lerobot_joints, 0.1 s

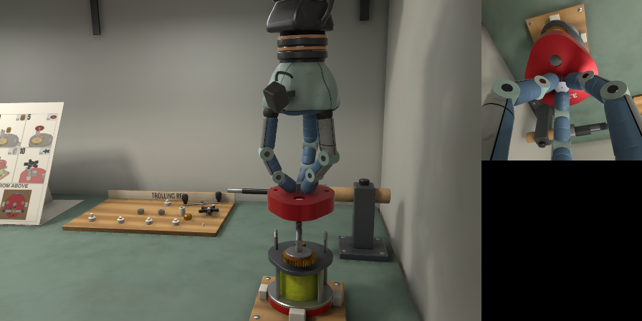R joints 25 21 99 7 50 -92, 442 -203 179, 3 2 -100, 46 89 3, 9, tips 0 -12 145, 11 7 146, -11 6 146. Torso joints 248. Base. Camera -31 -373 309, 86 47 -20, 47 -88 -3
{"j1.pos": 25.1, "j2.pos": 21.2, "j3.pos": 99.4, "j4.pos": 7.2, "j5.pos": 50.1, "j6.pos": -92.2, "grip.pos": 6, "thumb_x.pos": 0.0, "thumb_y.pos": -12.5, "thumb_z.pos": 145.3, "index_x.pos": 10.9, "index_y.pos": 6.9, "index_z.pos": 146.1, "middle_x.pos": -10.6, "middle_y.pos": 6.4, "middle_z.pos": 145.6, "t1.pos": 247.5, "forward.pos": 0.0, "left.pos": 0.0, "turn_left.pos": 0.0}

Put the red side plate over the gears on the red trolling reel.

{"j1.pos": 25.4, "j2.pos": 21.5, "j3.pos": 99.4, "j4.pos": 8.0, "j5.pos": 50.3, "j6.pos": -92.0, "grip.pos": 14, "thumb_x.pos": 0.0, "thumb_y.pos": 10.8, "thumb_z.pos": 130.7, "index_x.pos": -19.2, "index_y.pos": -12.1, "index_z.pos": 121.1, "middle_x.pos": 19.1, "middle_y.pos": -10.4, "middle_z.pos": 121.2, "t1.pos": 247.5, "forward.pos": 0.0, "left.pos": 0.0, "turn_left.pos": 0.0}
